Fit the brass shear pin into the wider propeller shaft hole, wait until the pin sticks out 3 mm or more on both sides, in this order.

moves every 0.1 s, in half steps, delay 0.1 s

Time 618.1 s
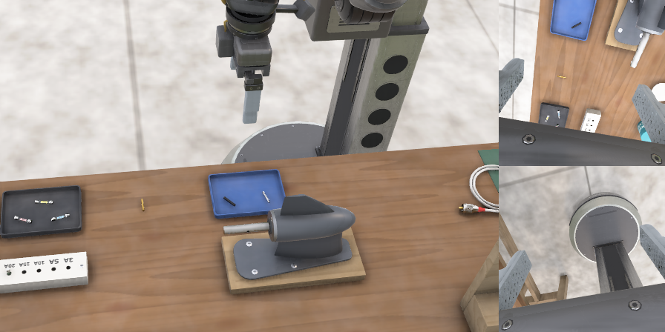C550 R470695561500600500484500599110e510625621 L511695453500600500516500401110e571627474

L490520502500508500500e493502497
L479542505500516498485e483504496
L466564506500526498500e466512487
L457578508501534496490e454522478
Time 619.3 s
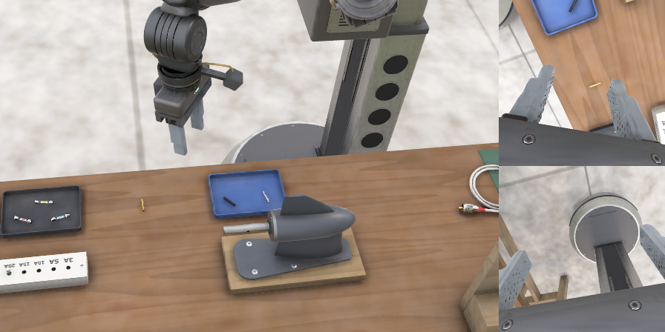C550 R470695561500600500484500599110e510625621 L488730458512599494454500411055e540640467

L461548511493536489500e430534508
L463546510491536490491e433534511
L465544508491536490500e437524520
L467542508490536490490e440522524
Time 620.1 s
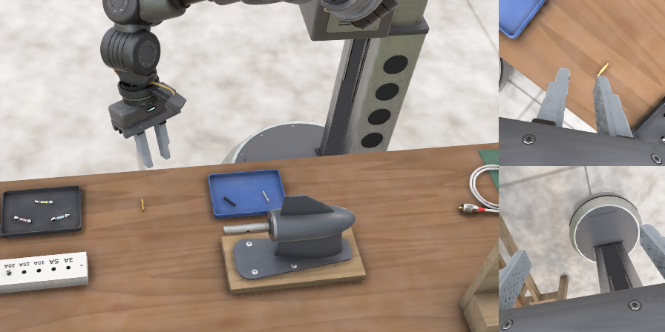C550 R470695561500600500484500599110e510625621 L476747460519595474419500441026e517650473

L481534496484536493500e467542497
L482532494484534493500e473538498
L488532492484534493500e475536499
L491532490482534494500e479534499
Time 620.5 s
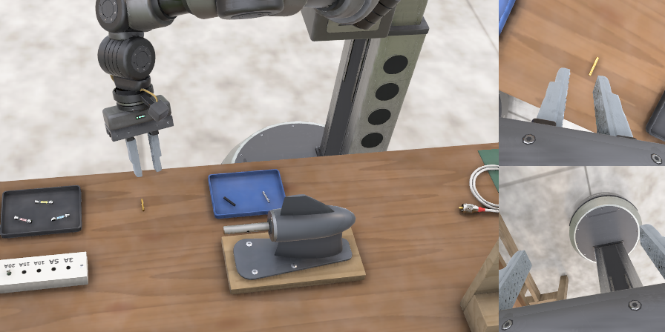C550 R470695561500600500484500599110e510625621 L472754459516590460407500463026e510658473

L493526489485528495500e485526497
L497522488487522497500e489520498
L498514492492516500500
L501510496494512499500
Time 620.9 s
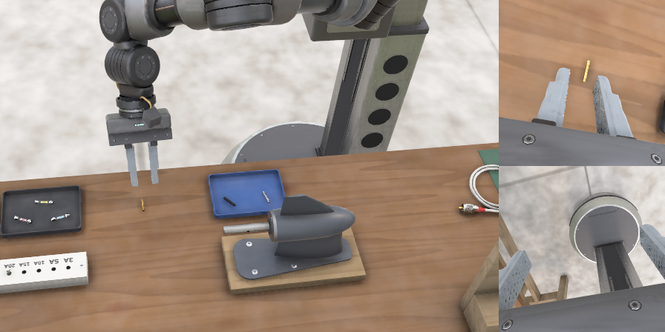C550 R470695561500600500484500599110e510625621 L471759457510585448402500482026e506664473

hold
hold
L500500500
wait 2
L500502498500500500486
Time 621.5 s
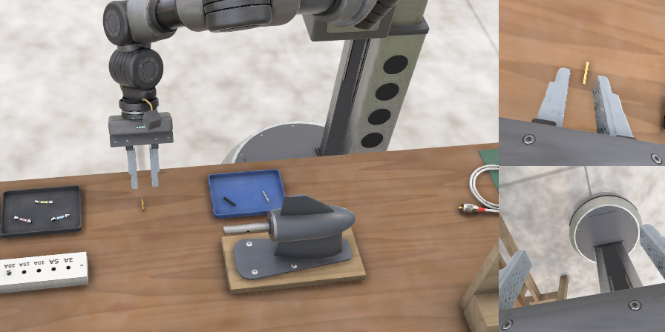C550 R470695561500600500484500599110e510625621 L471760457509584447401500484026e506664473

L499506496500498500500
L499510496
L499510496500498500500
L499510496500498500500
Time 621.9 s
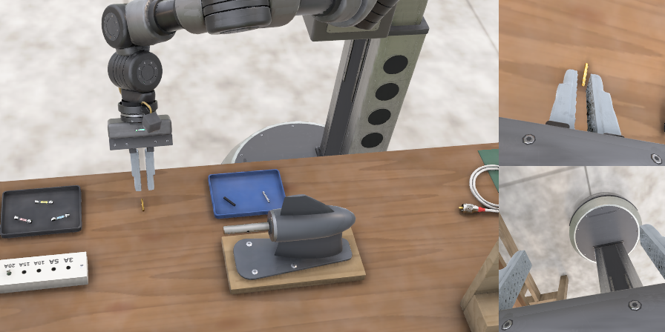C550 R470695561500600500484500599110e510625621 L470762456509584447401500483012e506665473

L499510494500496500500
L499512494
L497512497
L497512497
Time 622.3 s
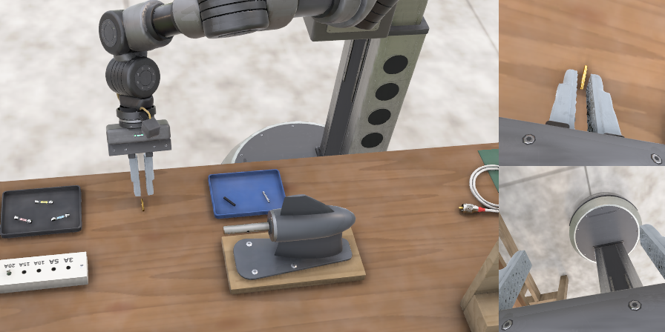C550 R470695561500600500484500599110e510625621 L470764455510584447402500481012e505667473

L499510496
L499510496
L499510496
L497510497
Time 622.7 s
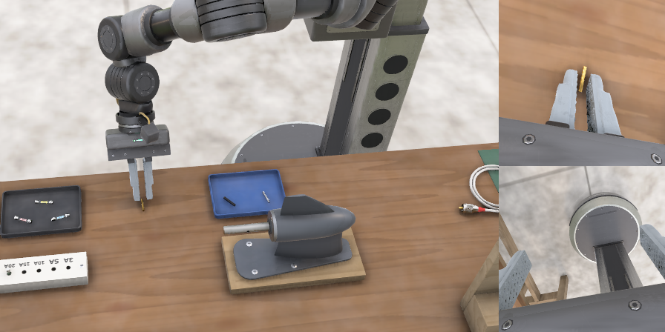C550 R470695561500600500484500599110e510625621 L470766454511584447402501481012e504668473

L498510498
L498510498
L500510500
L500508500
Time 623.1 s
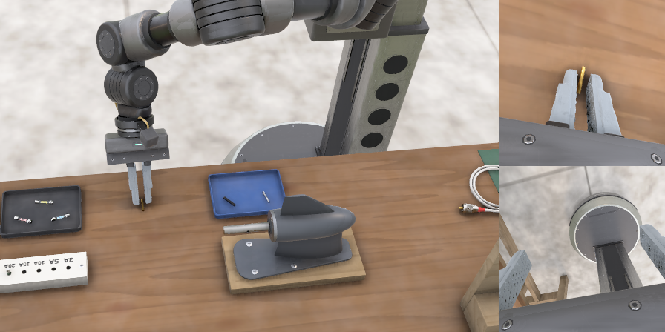C550 R470695561500600500484500599110e510625621 L469768453510584447402500481012e503670473

L500506500
L500500500
hold
hold
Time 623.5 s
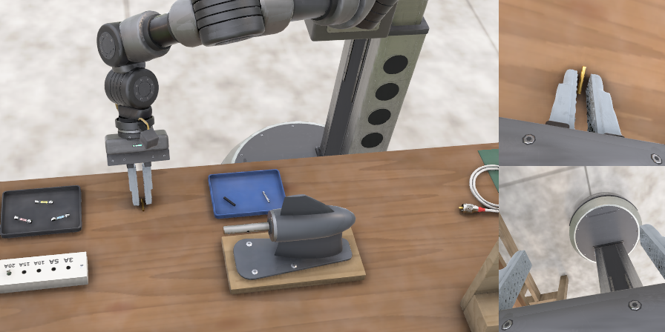C550 R470695561500600500484500599110e510625621 L469768453510584447402500481011e503670473

hold
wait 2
L500500500500500500488
hold
hold
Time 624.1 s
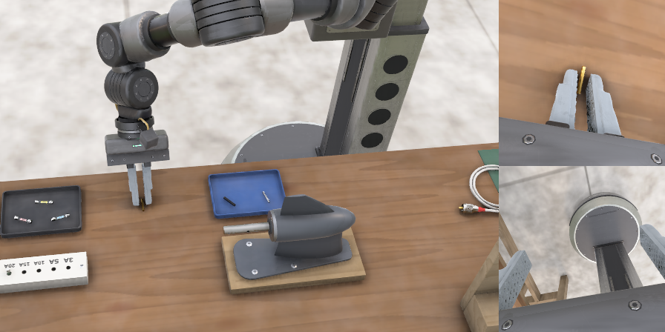C550 R470695561500600500484500599110e510625621 L469768453510584447402500481003e503670473

hold
hold
hold
L512480497498500500500
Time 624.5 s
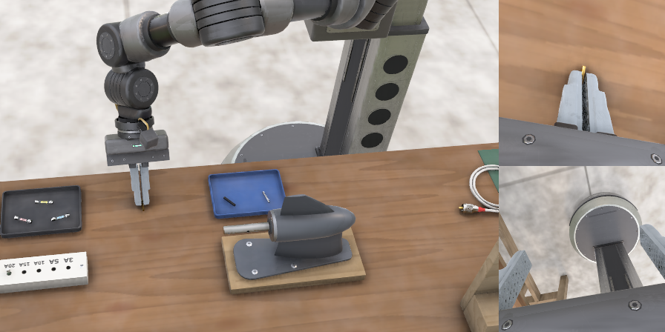C550 R470695561500600500484500599110e510625621 L469768453510584447402500481003e503670473

L525458494e525460494
L548440487e547442483
L571436480500500500500e563430482
L584440473e578436472
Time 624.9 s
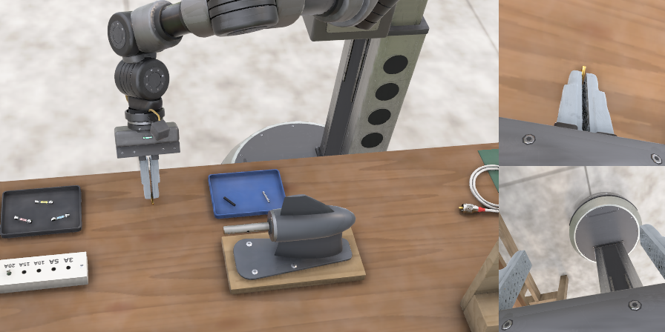C550 R470695561500600500484500599110e510625621 L476760452510584446402500482003e508664471

L589446470
L589450468e591454465
L591452465e593452475
L592454463500500498500e595450483
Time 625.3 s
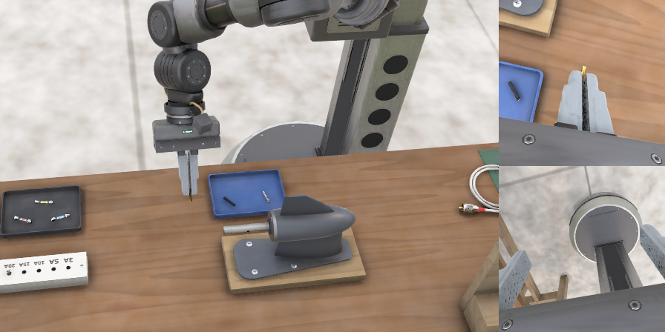C550 R470695561500600500484500599110e510625621 L494749445509584446402499482003e525652465

L588458462e595458485
L575464460e588474482
L557476462500500500500e571482488
L536486467e545486498
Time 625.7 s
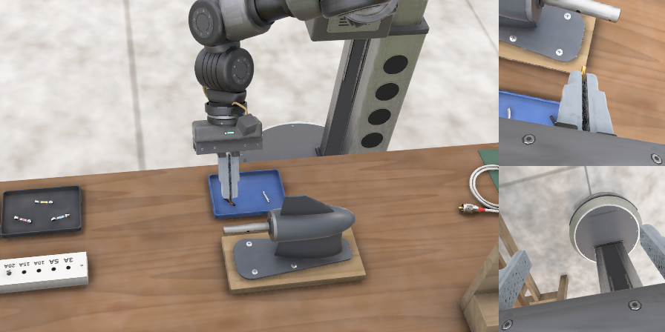C550 R470695561500600500484500599110e510625621 L511741437509584447402500483003e548644460

L519492475e523488503
L507496486e509494502
hold
hold
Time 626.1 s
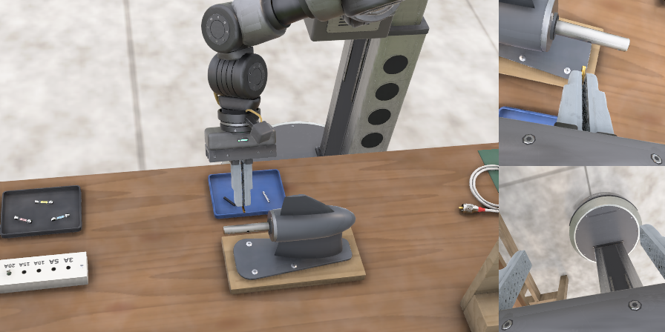C550 R470695561500600500484500599110e510625621 L514740434509584446402500483003e551642460

hold
L502498489500502500500
L504498481
L505500478500504500500
L506502480
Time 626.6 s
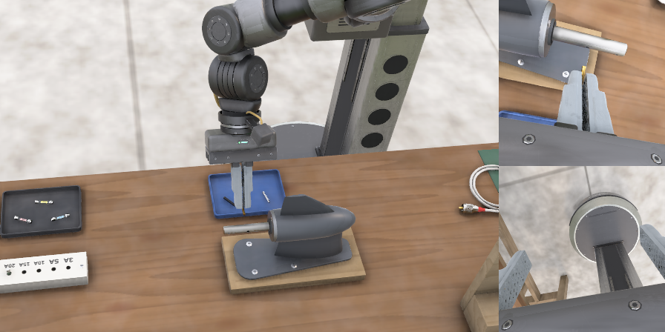C550 R470695561500600500484500599110e510625621 L514740431509584446401500483003e554643459

L503500485
L502498491
hold
L500500500
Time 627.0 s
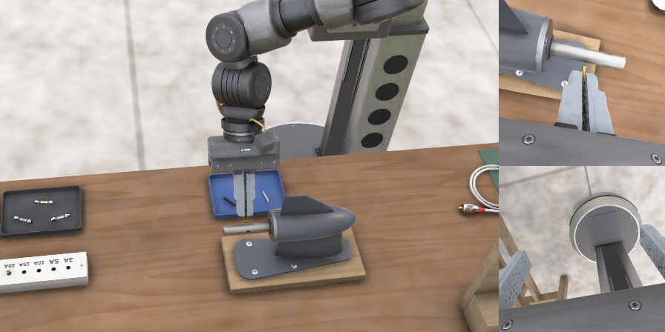C550 R470695561500600500484500599110e510625621 L515740428508584446401500485003e555644458

L500500500
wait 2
L500500500
L500500498
L499500496
L501498496
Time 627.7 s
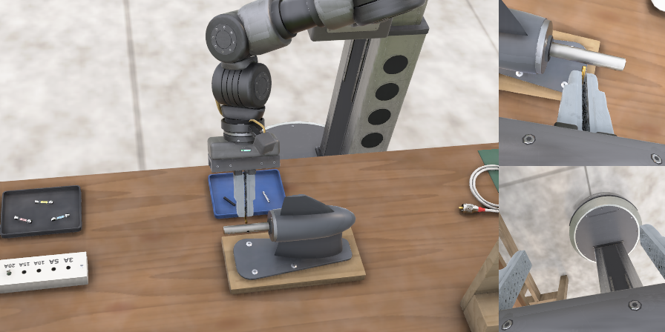C550 R470695561500600500484500599110e510625621 L515740428508584446401500485003e555644458

L501498496
hold
L499500496
L501500496
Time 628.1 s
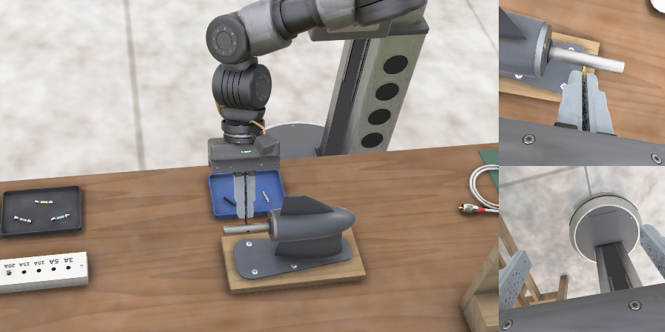C550 R470695561500600500484500599110e510625621 L515740427508584446401500485003e556644458

L501500494
L500500500
hold
hold
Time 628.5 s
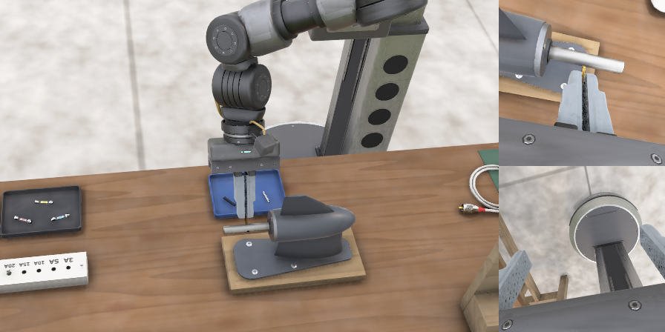C550 R470695561500600500484500599110e510625621 L515740427508584446401500485003e556644458

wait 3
L500500498
hold
L501500496
hold
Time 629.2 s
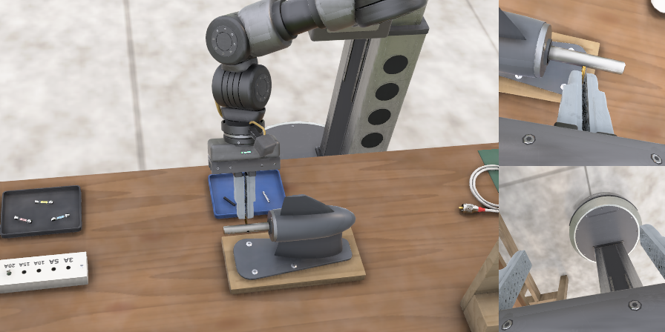C550 R470695561500600500484500599110e510625621 L515740427508584446401500485003e556644458

L500500500
hold
hold
hold
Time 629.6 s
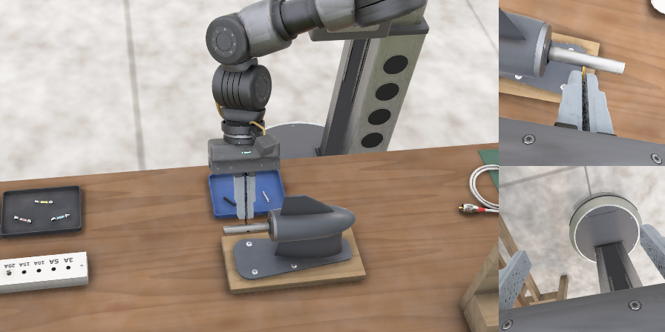C550 R470695561500600500484500599110e510625621 L515740427508584446401500485003e556644458

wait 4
L502500498
hold
L501500496
hold
L501500496
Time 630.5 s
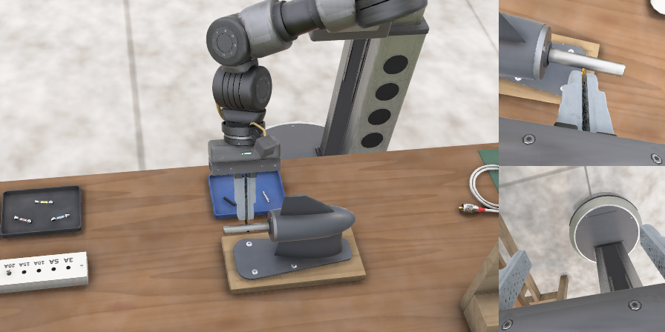C550 R470695561500600500484500599110e510625621 L515741426508584446401500485003e556645457

L501500496
L501500494
L503500493
L502500489
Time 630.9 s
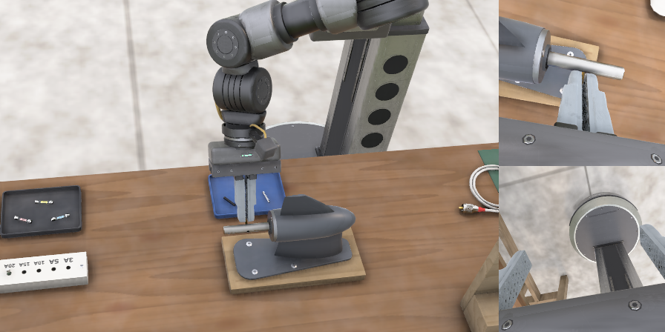C550 R470695561500600500484500599110e510625621 L515741426508584446401500485003e557645457

L502500489
L500500500500500500500
hold
hold
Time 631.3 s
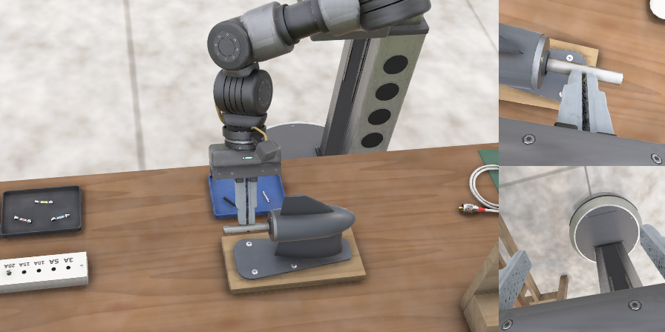C550 R470695561500600500484500599110e510625621 L515740425508584446401500485003e557645457

hold
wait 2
L499500504500500500500
L500500502
L500498500
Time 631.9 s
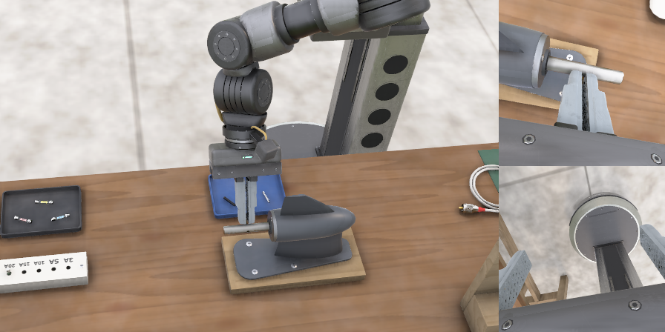C550 R470695561500600500484500599110e510625621 L515740425508584446401500485003e557645457

L500498498
hold
hold
hold
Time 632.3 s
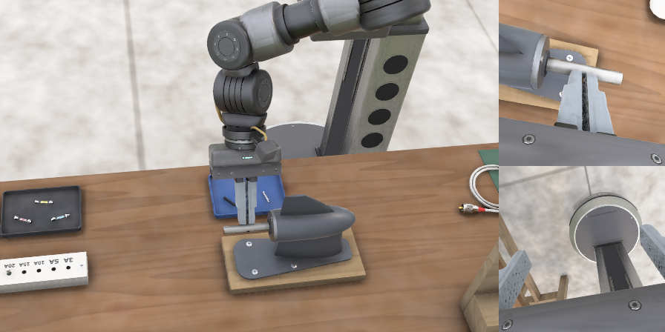C550 R470695561500600500484500599110e510625621 L515740424508584446401500485003e557645457

L500500500
L502500498
L501500496
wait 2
L500500498498502500514
L500500498498502500507
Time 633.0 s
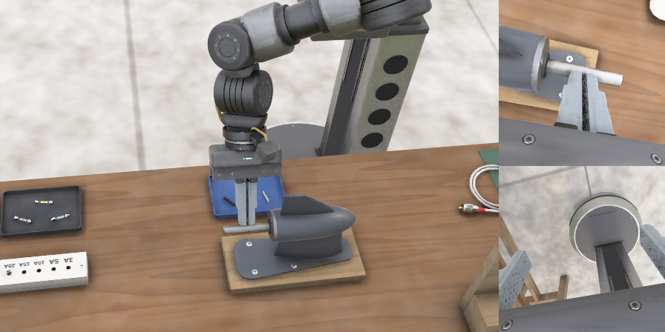C550 R470695561500600500484500599110e510625621 L516740424508584446401500485003e558645457

L500500498500500500500
hold
hold
hold
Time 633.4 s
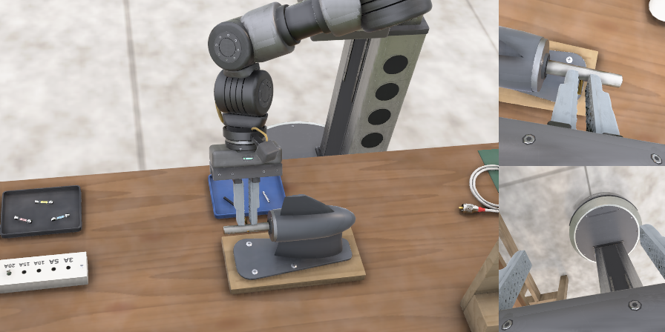C550 R470695561500600500484500599110e510625621 L516740424508584446401500485010e558645457

L500500500494500499500
L500500500483500496500
L500500502472500496500
L499500504468500495500
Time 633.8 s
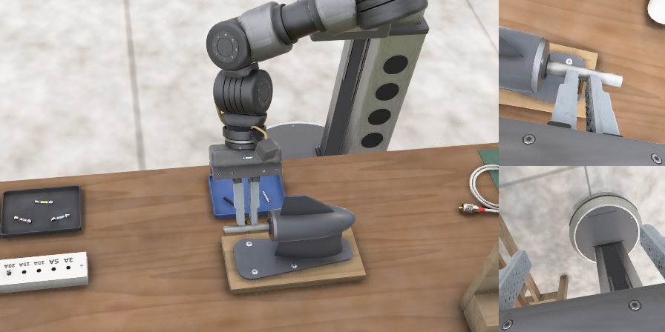C550 R470695561500600500484500599110e510625621 L516740424510579440401500485010e551644459

L499498504472500496500
L498498502
hold
hold
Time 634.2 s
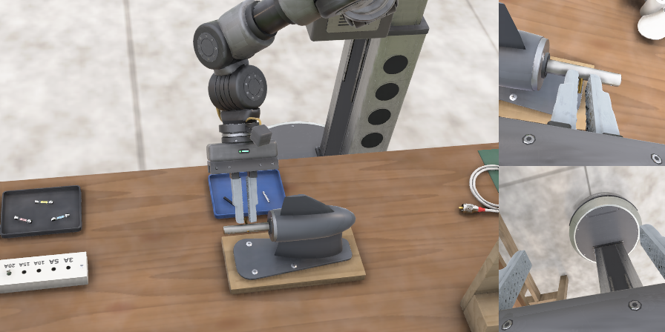C550 R469695561500600500484500599110e510625621 L515740424511569429401500485010e541644462

hold
L500500500500502500497
hold
L500500502500500500500
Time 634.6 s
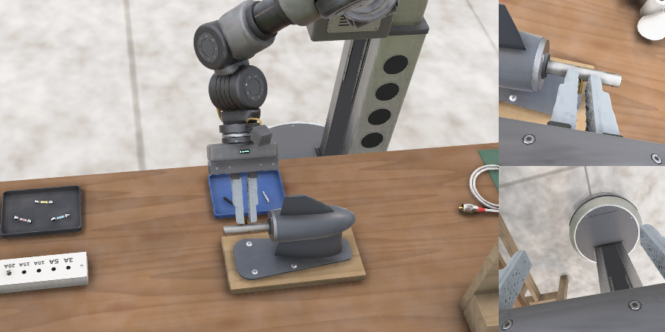C550 R470695561500600500484500599110e510625621 L515740424511569429401500485010e542644462

hold
L500500500500500500497
hold
hold
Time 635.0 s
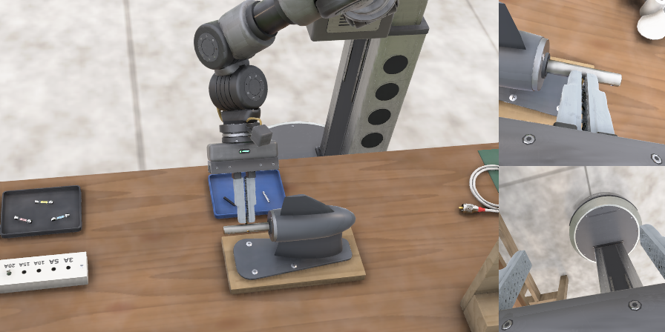C550 R470695561500600500484500599110e510625621 L515740424511569429401500485003e542644462

L500498500500500500515
L501498496500500500504
hold
hold
hold
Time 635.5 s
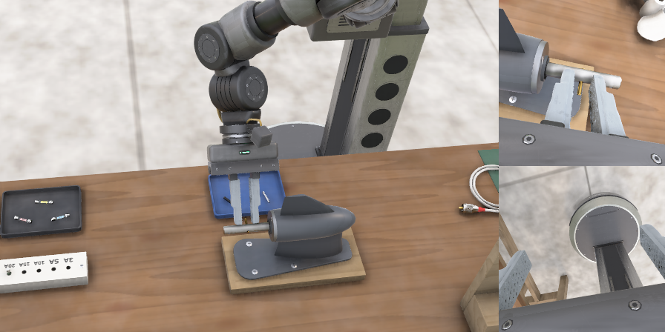C550 R470695561500600500484500599110e510625621 L516740424511569429401500485018e542644462

hold
hold
L500500500500500500506
L499500504
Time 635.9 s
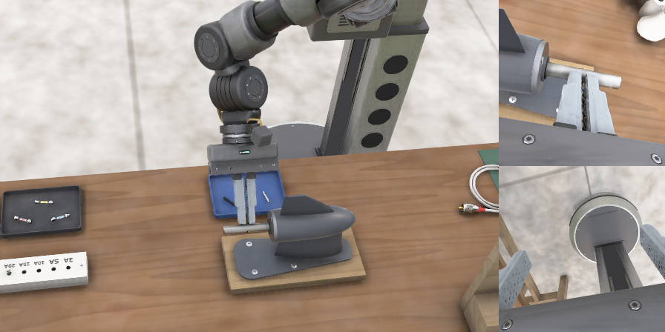C550 R470695561500600500484500599110e510625621 L516740424511569429401500485004e542644462

L499500506
hold
hold
hold
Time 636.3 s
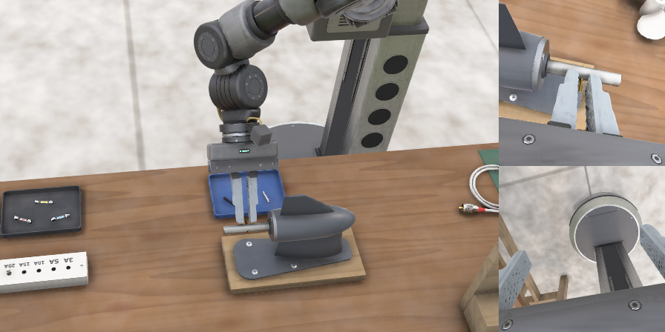C550 R470695561500600500484500599110e510625621 L515740424511569429401500485010e542644462

hold
hold
L500498500500500500497
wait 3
L500500502500500500497
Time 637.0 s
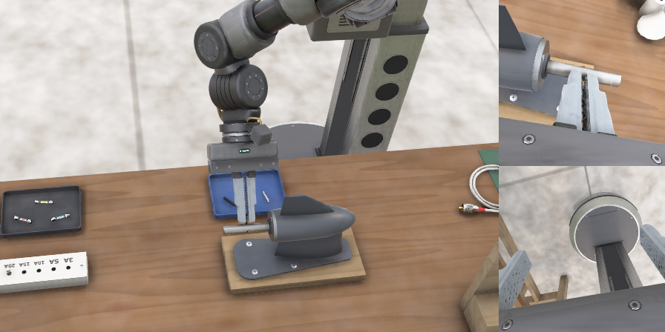C550 R470695561500600500484500599110e510625621 L515740424511569429401500485004e542644462

hold
hold
L500500500500500500514
L500500498500500500504
hold
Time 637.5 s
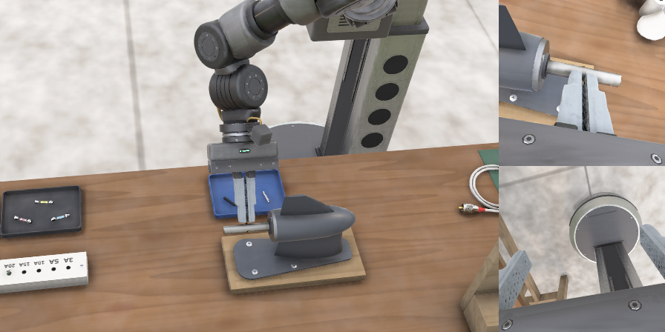C550 R470695561500600500484500599110e510625621 L515740424511569429401500485012e542644462

hold
hold
L500500500500500500497
L502500498
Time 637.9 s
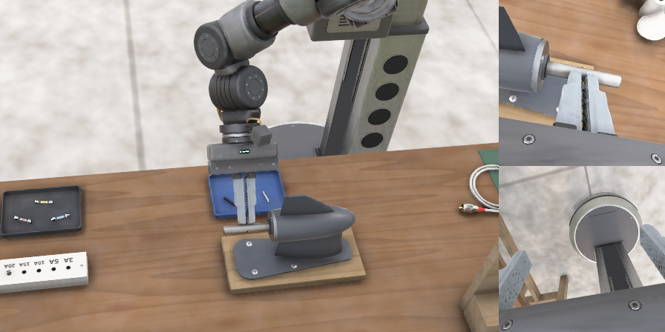C550 R470695561500600500484500599110e510625621 L515740424511569429401500485004e542644462

L501500496
L501500494500500500515
L501500496500500500504
hold
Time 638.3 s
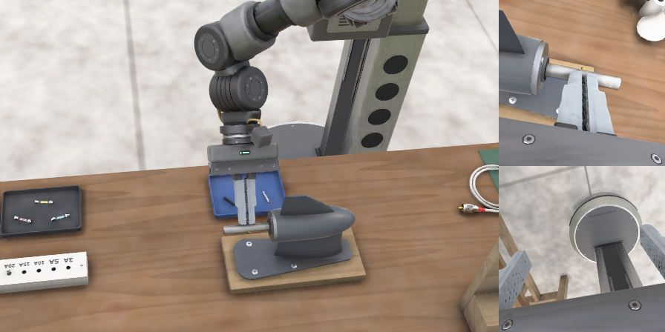C550 R470695561500600500484500599110e510625621 L516740423511569429401500485003e542644462

hold
L500500500
hold
hold
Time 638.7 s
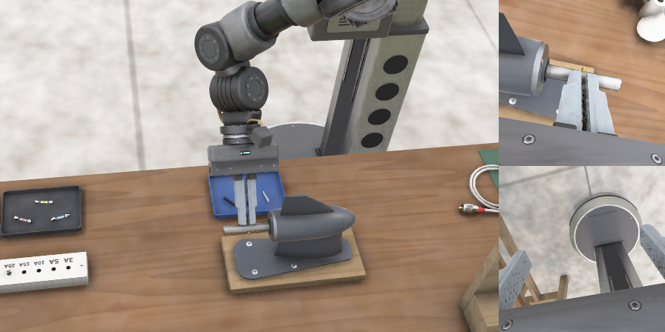C550 R470695561500600500484500599110e510625621 L516740423511569429401500485004e543644462

hold
hold
hold
L500502500500500500512
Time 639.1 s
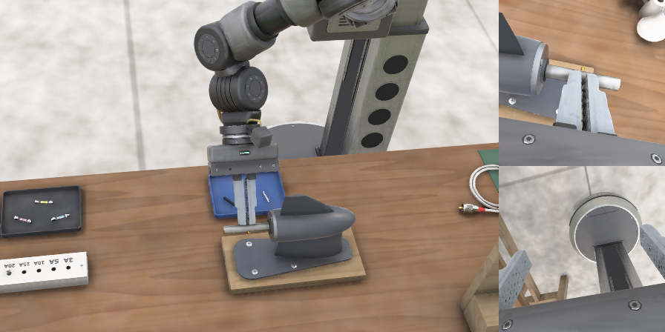C550 R470695561500600500484500599110e510625621 L516740423511569429401500485004e543644462

hold
hold
hold
L501496504
L500488510
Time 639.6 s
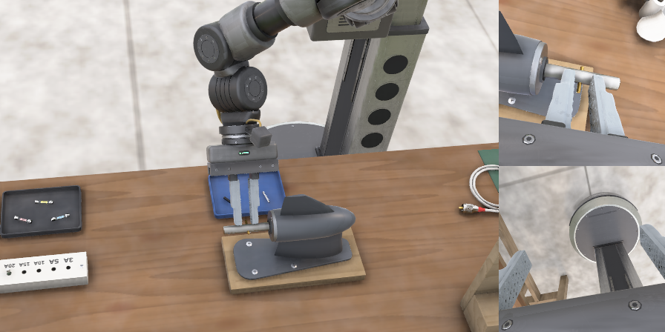C550 R470695561500600500484500599110e510625621 L515740423511569429401500485016e542644462

L497472523
L495454540
L493444551
L493444551
